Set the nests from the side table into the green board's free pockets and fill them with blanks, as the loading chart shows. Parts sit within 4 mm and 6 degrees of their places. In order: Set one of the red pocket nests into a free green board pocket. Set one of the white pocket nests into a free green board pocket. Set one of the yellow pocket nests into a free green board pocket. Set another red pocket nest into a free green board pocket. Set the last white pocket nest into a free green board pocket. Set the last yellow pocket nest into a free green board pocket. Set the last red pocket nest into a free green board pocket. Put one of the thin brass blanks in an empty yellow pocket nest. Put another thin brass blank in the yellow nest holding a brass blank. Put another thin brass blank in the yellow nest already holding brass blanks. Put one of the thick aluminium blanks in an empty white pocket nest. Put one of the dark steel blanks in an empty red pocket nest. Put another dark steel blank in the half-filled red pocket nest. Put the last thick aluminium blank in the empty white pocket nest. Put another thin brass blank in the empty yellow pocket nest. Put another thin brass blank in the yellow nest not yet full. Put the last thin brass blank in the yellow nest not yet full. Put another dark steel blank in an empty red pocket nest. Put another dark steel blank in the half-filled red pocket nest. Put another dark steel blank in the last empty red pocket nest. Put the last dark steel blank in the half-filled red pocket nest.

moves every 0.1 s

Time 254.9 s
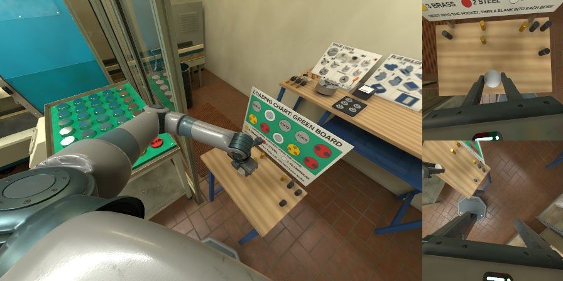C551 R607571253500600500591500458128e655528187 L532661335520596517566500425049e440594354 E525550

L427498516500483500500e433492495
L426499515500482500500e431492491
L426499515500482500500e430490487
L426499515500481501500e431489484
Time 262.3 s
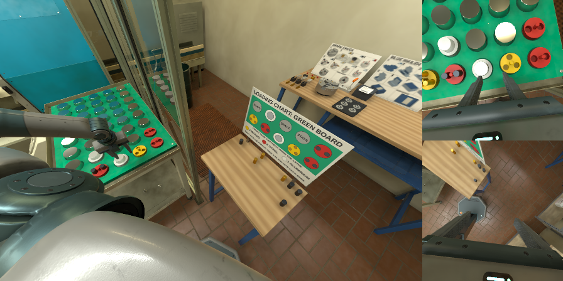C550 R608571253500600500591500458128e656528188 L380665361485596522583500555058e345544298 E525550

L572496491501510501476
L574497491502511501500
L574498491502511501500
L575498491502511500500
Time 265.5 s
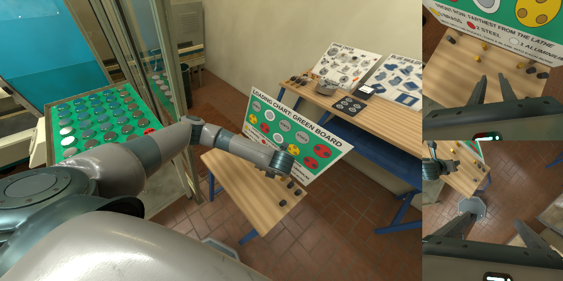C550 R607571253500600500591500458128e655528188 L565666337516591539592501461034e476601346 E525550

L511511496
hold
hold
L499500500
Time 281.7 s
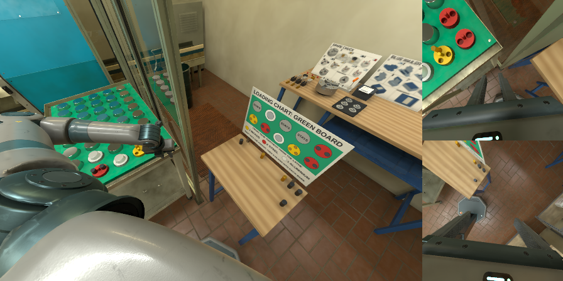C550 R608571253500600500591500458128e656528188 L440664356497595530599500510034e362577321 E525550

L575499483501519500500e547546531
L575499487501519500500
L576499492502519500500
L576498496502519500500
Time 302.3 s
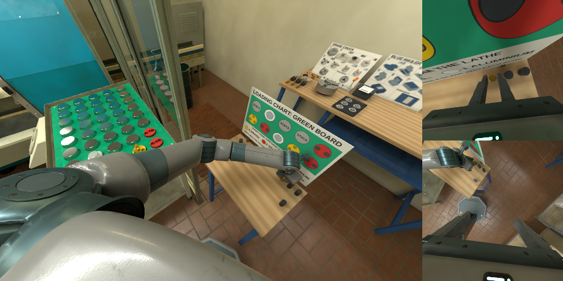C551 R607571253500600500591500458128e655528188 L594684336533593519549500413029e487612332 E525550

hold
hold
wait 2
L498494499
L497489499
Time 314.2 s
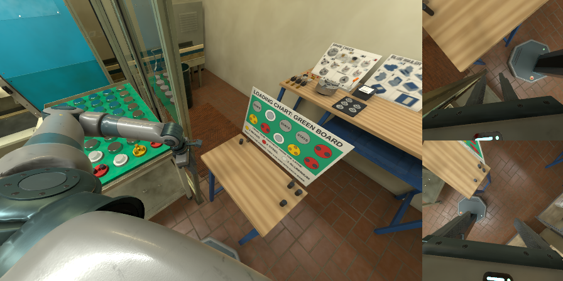C551 R608571253500600500591500458128e656528188 L475664338522598502507500400038e378581335 E525550

L570499481500502504500
L569499479500502505500
L568499478500502505500
L568499477500502504500
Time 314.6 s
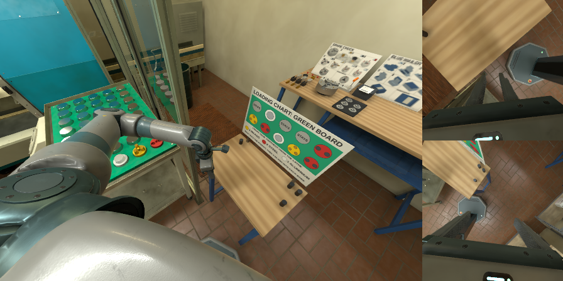C551 R607571253500600500591500458128e656528187 L500664332516599501505500400038e403592347 E525550

L568499477500502504500
L568499476500501504500e588517513
L567498476500501504500
L567498476500501504500
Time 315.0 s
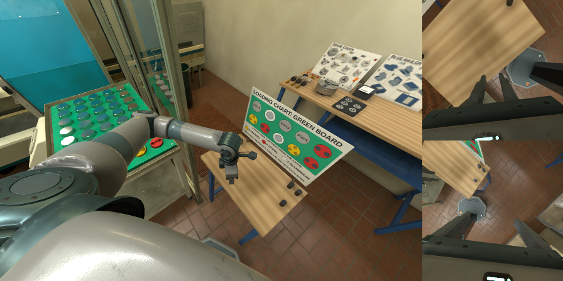C551 R607571253500600500591500458128e656528187 L520664325512599501503500400038e432599352 E525550

L567499475500502504500
L567499475500502504500
L567498475500502503500
L566498475500501503500
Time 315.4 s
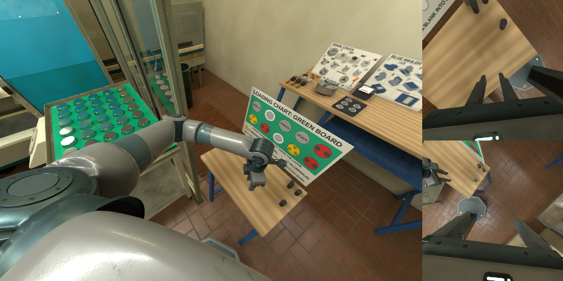C551 R607571253500600500591500458128e655528187 L544664317506600500501500400038e459602350 E525550

L566499475500501503500
L566499475500501503500
L566499475500502503500
L564500476e570491470
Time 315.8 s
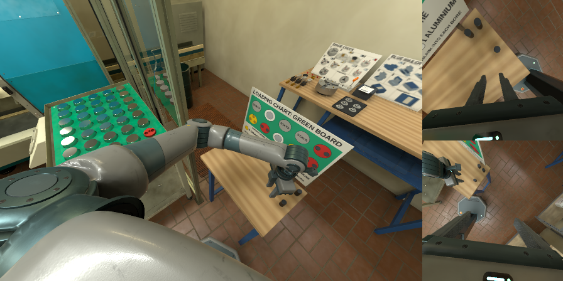C551 R607571253500600500591500458128e655528188 L566664309501600499500499400038e483601342 E525550

L558504478501501502500
L549510482
L535514487
L520515492
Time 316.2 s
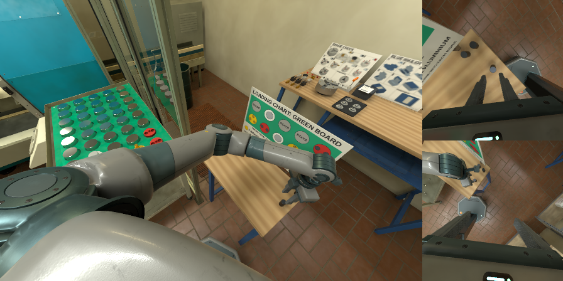C550 R607571253500600500591500458128e655528188 L580667304499600500499500400038e500600333 E525550

L509512497
hold
L500502500
hold
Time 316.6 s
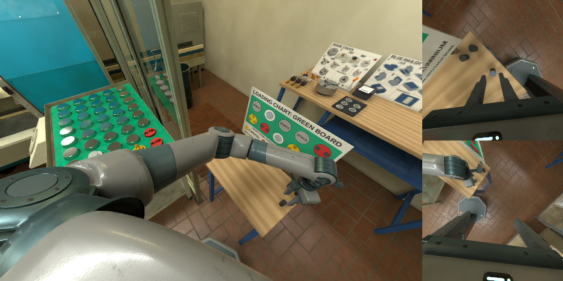C551 R607571253500600500591500458128e655528188 L583670303500600500499500400038e503601330 E525550

hold
hold
hold
L497499500
hold
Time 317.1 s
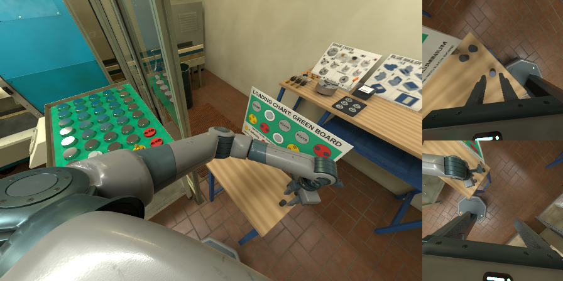C550 R607571253500600500591500458128e655528188 L583670303500600500499500400038e502601331 E525550

L497499500
hold
hold
L498505499
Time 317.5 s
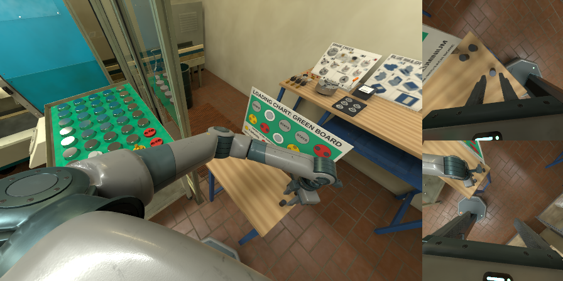C550 R607571253500600500591500458128e655528188 L583670303500600500499500400038e502601331 E525550

L498511499
L499519499
L499524500
L499527500
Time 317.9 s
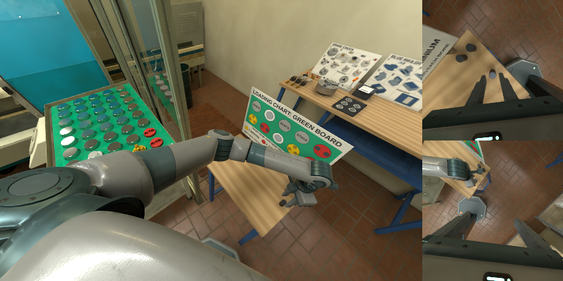C550 R607571253500600500591500458128e655528188 L583676303500600500499500400038e502603329 E525550

L499526500
L499521500
L498516499
L498510499
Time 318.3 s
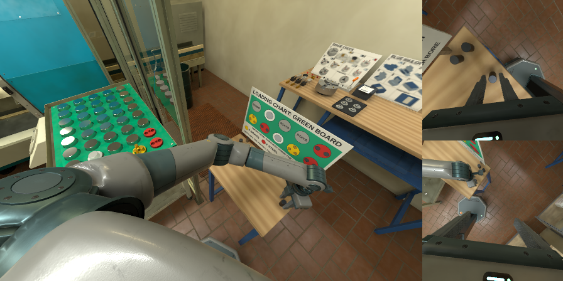C550 R607571253500600500591500458128e655528188 L583684303500600500499500400038e501607327 E525550

L498506499
hold
L499501500
hold
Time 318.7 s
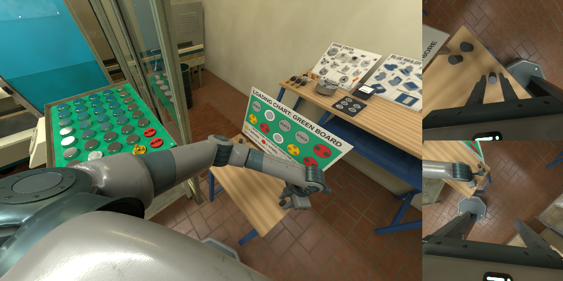C550 R607571253500600500591500458128e655528188 L583685303500600500499500400038e501608326 E525550

L499499499500500500462
L499499499
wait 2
L499497499
L499492499
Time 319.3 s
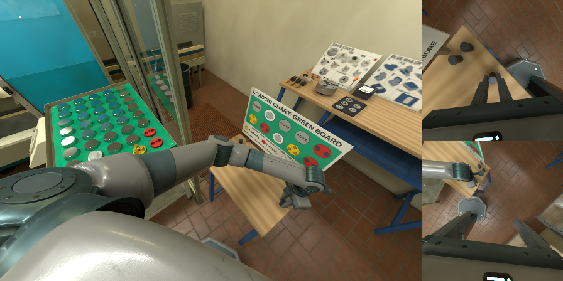C550 R607571253500600500591500458128e655528188 L583685303500600500499500400023e502608326 E525550

L498484500
L498476500
L498470500
L499466500e504483510
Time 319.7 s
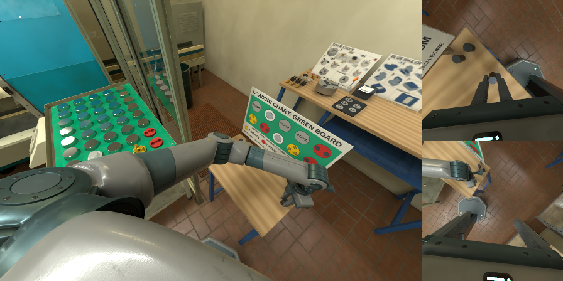C550 R607571253500600500591500458128e655528188 L583679303500600500499500400023e501605328 E525550

L498468499
L499474499
L498482499
hold
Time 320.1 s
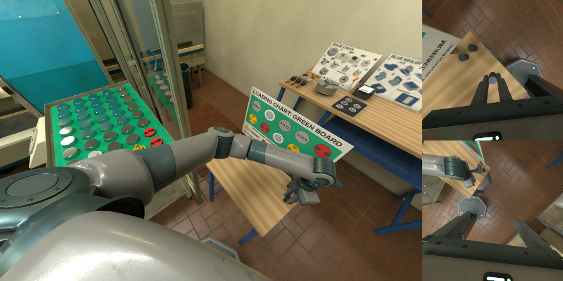C550 R607571253500600500591500458128e655528188 L583671303500600500499500400023e502601331 E525550

hold
hold
hold
L498493500
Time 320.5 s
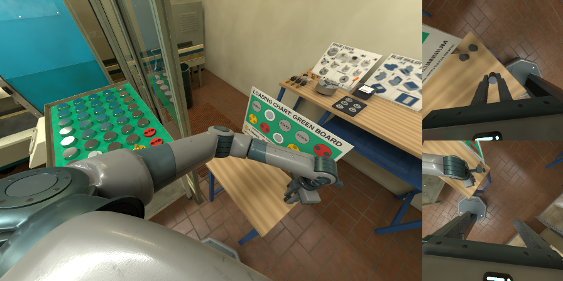C550 R607571253500600500591500458128e655527188 L583669303500600500499500400023e502600331 E525550

L496488501
L487482503
L476479507
L460480512499498500500
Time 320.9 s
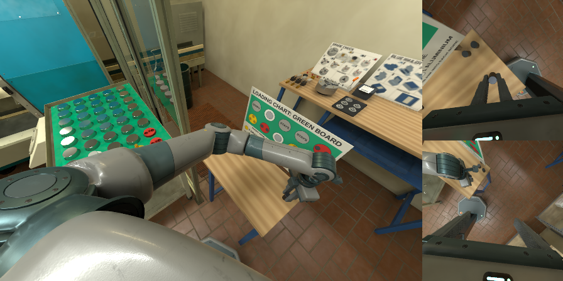C550 R607571253500600500591500458128e655528188 L578664305500600501499501400023e500599334 E525550

L446485517499496500500
L435491520499495500500
L429495521500494500500
L426498522500493501500e434502526
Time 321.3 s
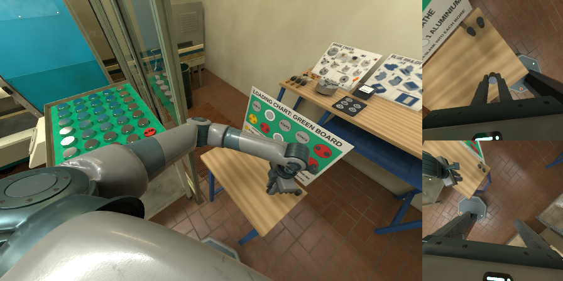C551 R607571253500600500591500458128e655528188 L559661311501600500505500400023e483600343 E525550

L426499522500493501500
L426500522500493501500
L426500522500493501500
L425500522500492501500
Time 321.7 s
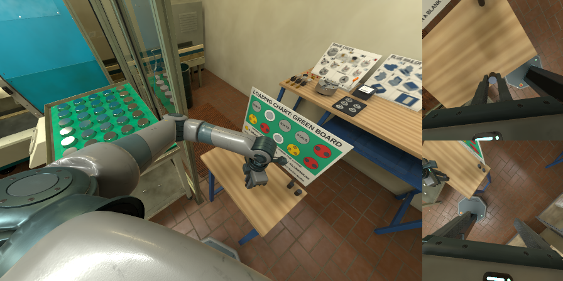C551 R607571253500600500591501458128e655528187 L536661318501600501513500401023e460601350 E525550

L425499522499492501500
L425499521499492501500
L426499521500492501500
L426499521500492501500
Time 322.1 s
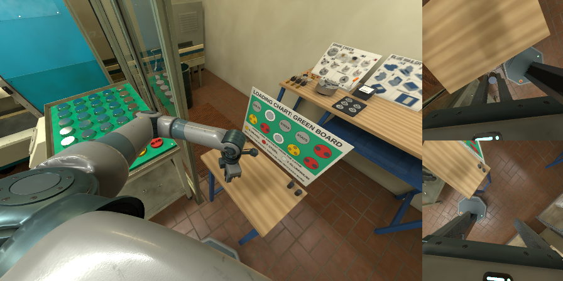C551 R607571253500600500591500458128e656528187 L513661325500600500522500402023e435599352 E525550

L426499520500492501500
L425499520500492500500e419478489
L425499520500492500500
L425499519500491500500
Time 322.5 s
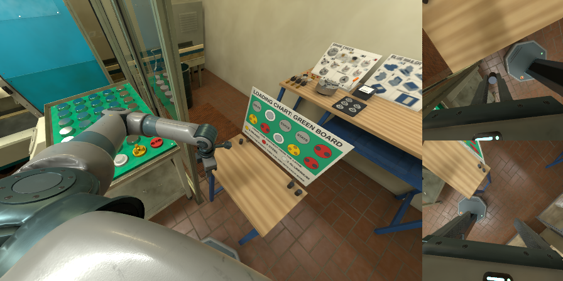C551 R607571253500600500591500458128e656528187 L489661332500600500530500405023e409593349 E525550

L425499518500491500500
L425499517500491501500
L425499516500492501500
L425499516500492501500
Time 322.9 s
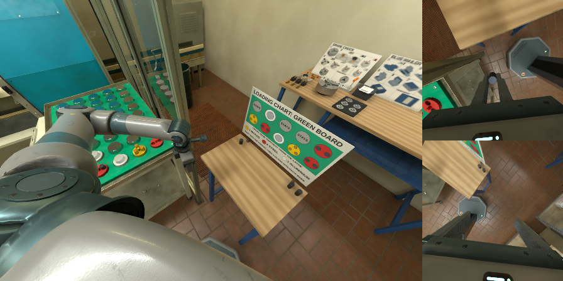C551 R607571253500600500591500458128e656528187 L468661337500600500539500408023e384584339 E525550

L426499517500491500500
L427499522500491500500
L430499527500491500500
L435499536501492501500
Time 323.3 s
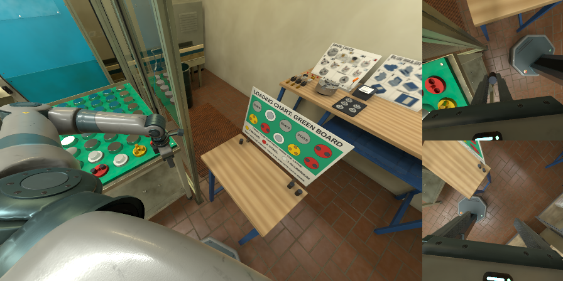C550 R608571253500600500591500458128e656528188 L443661346500600499548499413023e365572326 E525550

L440499544501492501500
L445499551501492501500
L450498557501492500500
L455498561501492500500
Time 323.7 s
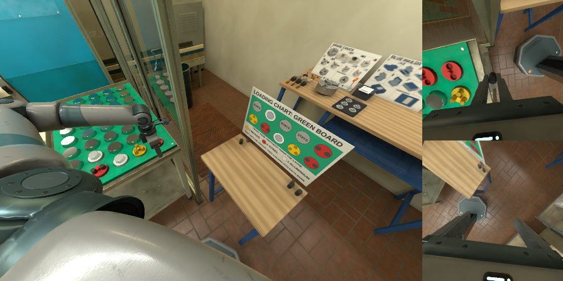C551 R608571253500600500591500458128e656528188 L425662362500600499556500417023e358564320 E525550

L459498563501492500500
L462498564501492500500e509503511
L465498566501492501500e514505517
L467498567501493501500
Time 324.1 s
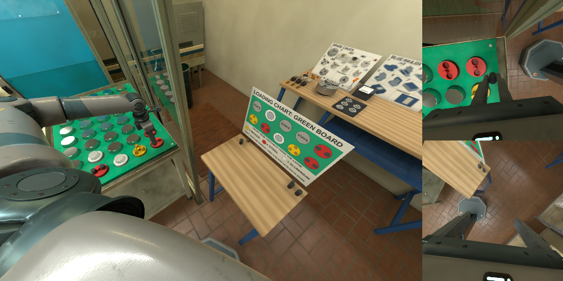C551 R608571253500600500591500458128e656528188 L413662383500600499563499422023e360565322 E525550

L469498568501493501500
L470498568501493501500
L471499568501493501500
L473502565501494501500
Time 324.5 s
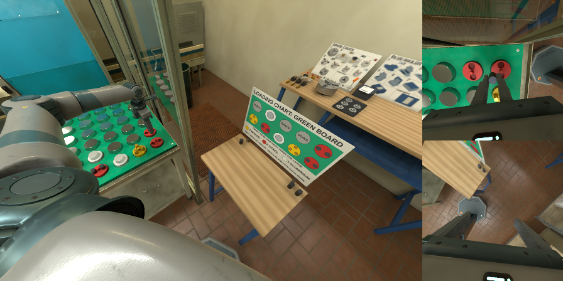C551 R608571253500600500591500458128e656528187 L403662405500600499569499428023e368569330 E525550

L476507559501495501500
L481515546
L487520533501498501500
L493521519
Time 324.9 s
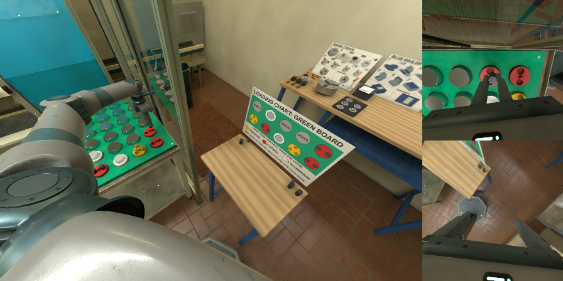C551 R607571253500600500591500458128e656528187 L397667420501600499572499430023e381575339 E525550

L497518508
hold
L500505499
hold
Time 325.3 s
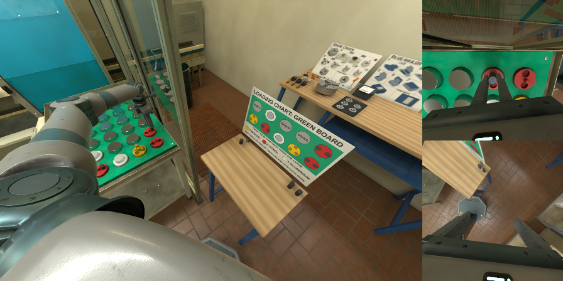C551 R607571253500600500591500458128e656528187 L396671422500600500572500430023e384578341 E525550

hold
hold
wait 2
L501498498
L502497498
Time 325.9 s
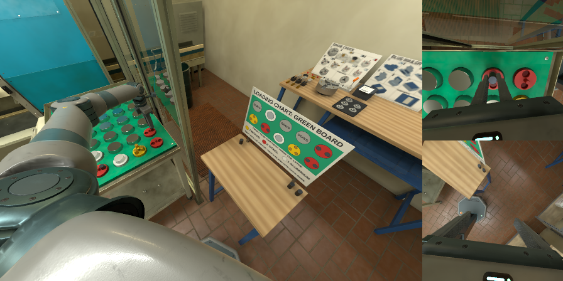C551 R607571253500600500591500458128e656528187 L396671422500600500572500430023e385578341 E525550

hold
hold
L501498498
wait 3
L500501498
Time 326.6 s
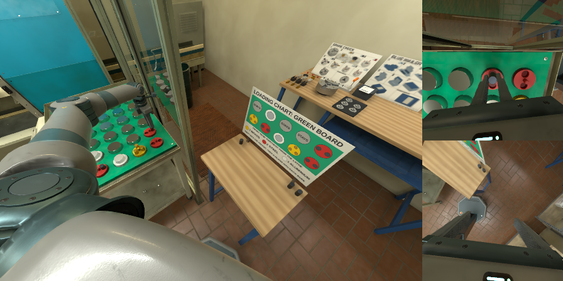C551 R607571253500600500591500458128e656528187 L397671422500600500572500430023e384578341 E525550

L500503498
L500506498
L499506499
L499506499
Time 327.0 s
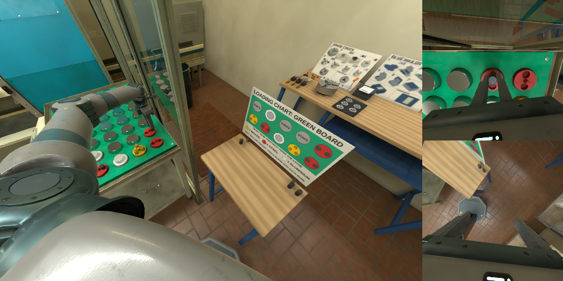C551 R608571253500600500591500458128e656528187 L397673422500600500572500430023e385579341 E525550

L499504499
L500504498
L500504498
L500505498
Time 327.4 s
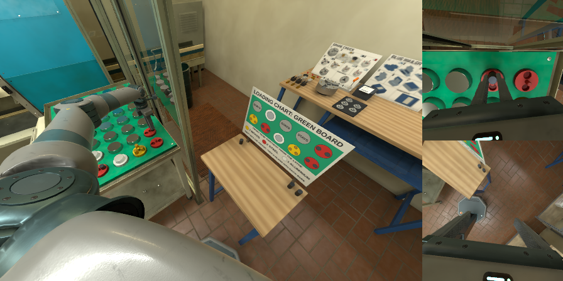C551 R607571253500600500591500458128e656528187 L396675422500600500572500430023e386580341 E525550

L500505499
L501506499
L501507499
L501506498
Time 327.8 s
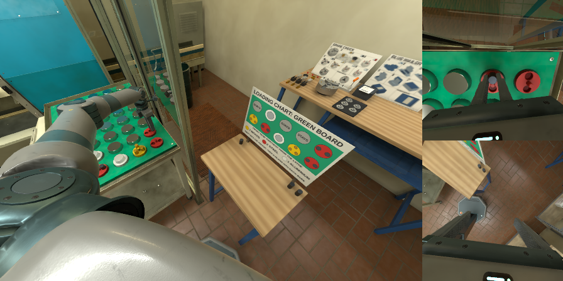C551 R608571253500600500591500458128e656528187 L396677422500600500572500430023e387581342 E525550

L500505498
hold
hold
L500500499
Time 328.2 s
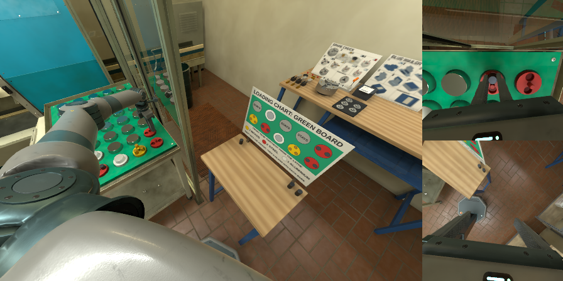C551 R607571253500600500591500458128e656528187 L396679422500600500572500430023e387582342 E525550

hold
hold
hold
L500500499500500499515
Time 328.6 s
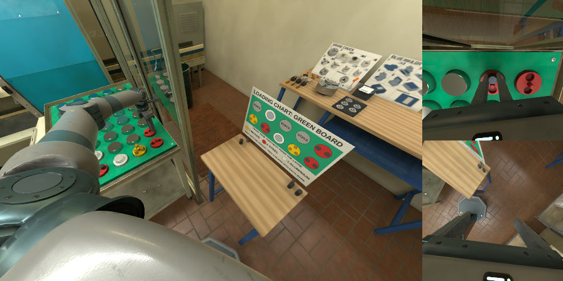C551 R608571253500600500591500458128e656528187 L396679422500600500572500430023e388582342 E525550

L500500499500500499509
hold
hold
L500496498
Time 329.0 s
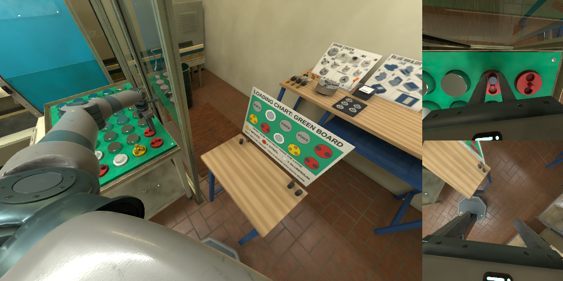C551 R608571253500600500591500458128e656528187 L397679422501600500572499430032e388582342 E525550

L500491498
L500483498
L500472498e491484499
L502467493
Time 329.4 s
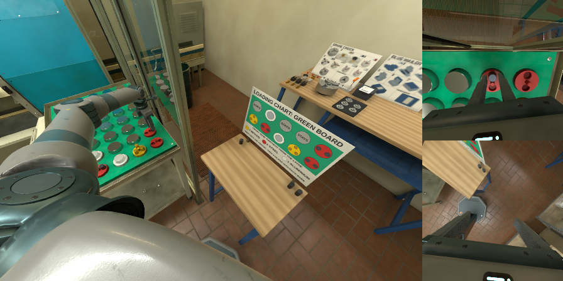C551 R607571253500600500591500458128e656528187 L396675422500600500572500430032e386580341 E525550

L506466485
L511472471
L518478456501501500500
L524486444501501499500
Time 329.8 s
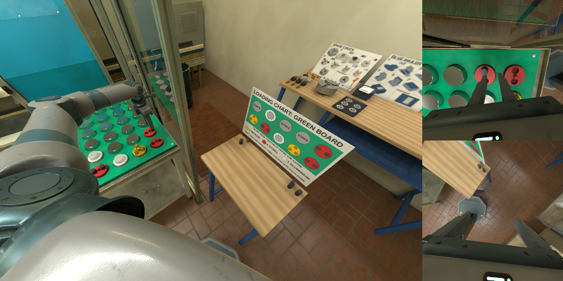C551 R607571253500600500591500458128e656528187 L400665413500600501571501430032e376573336 E525550

L528492436501501498500
L530497431501501498504
L532498430501501498500
L534499430500502498497
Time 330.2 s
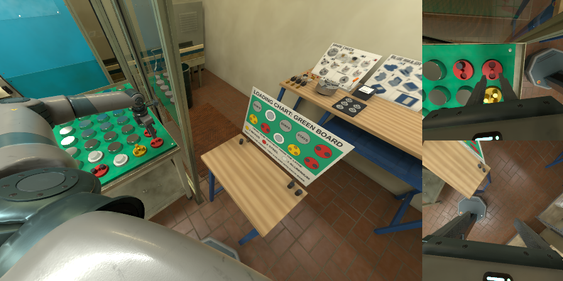C551 R608571253500600500591500458128e656528187 L410664392501600503571502429034e364568326 E525550

L536500431500502497500
L538500432
L539500433501501497500
L542500435501501497500
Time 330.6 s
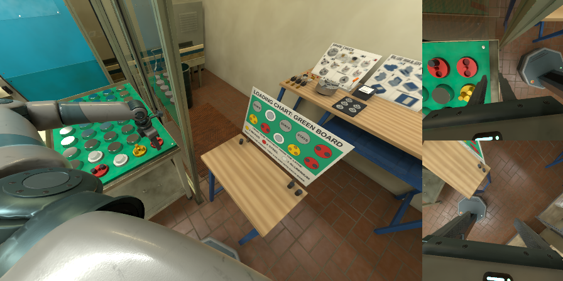C551 R608571253500600500591500458128e656528188 L422664371503600504570501428033e358564320 E525550

L545499438501502497500
L550499442e506508507
L555499447501502498500
L560499454501502497500
